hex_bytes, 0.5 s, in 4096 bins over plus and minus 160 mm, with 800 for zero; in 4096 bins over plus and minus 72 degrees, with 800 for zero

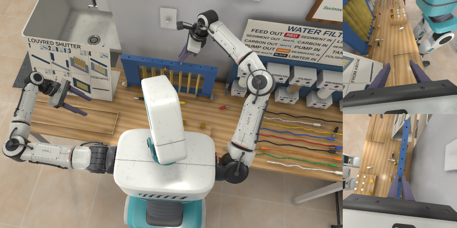R 49 1016 748, -33 94 5, 16 1 99, 12. L -402 1194 594, 66 75 -10, -15 0 -99, 70. Base. Camera 2106, 0 91 42, 100 0 0

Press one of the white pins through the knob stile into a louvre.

782801970800800800FFF800800800800800800748800800800
